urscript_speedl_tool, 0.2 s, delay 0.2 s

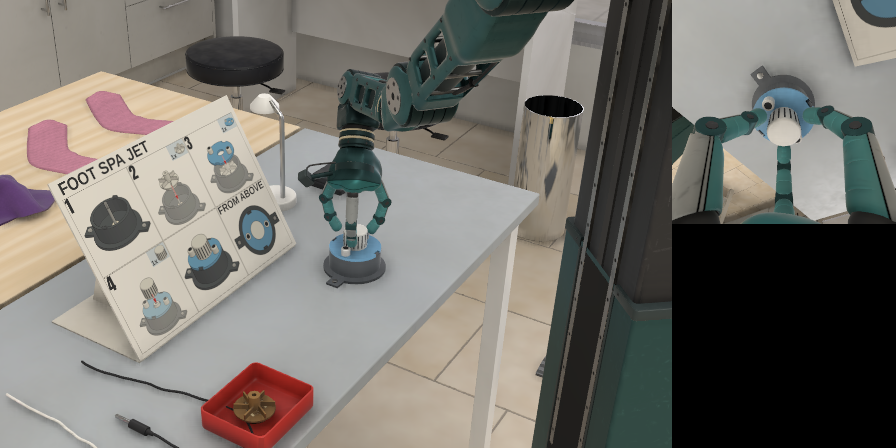R 44 820 1419, 0 100 2, 10 -2 100, 50, tips 0 -32 152, 30 17 152, -29 17 153. Base. Camera 899, 1 50 87, 100 -2 0

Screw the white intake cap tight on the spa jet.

speedl(in_tool([0.000, 0.000, 0.000, 0.00, 0.00, 0.00]), a=5)
rq_move(168)
set_thumb([0.000, 0.000, 0.000])
set_index([0.000, 0.000, 0.000])
set_middle([-0.005, -0.001, 0.000])
set_base([-0.001, 0.000, 0.00])
